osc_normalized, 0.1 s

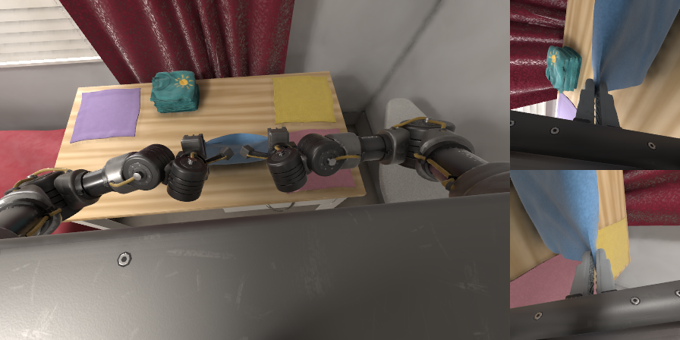R 456 -91 1047, 76 0 -65, 65 1 76, 5. L 456 119 1046, 76 0 -65, -65 -1 -76, 4. Base. Camera 113 -5 1616, 40 -4 -92, -9 -100 0

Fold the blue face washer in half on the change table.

[0.000, 0.000, 0.000, 0.000, 0.000, 0.000, 0.87, 0.000, 0.000, 0.000, 0.000, 0.000, 0.000, 1.00, 0.000, 0.000, 0.000]
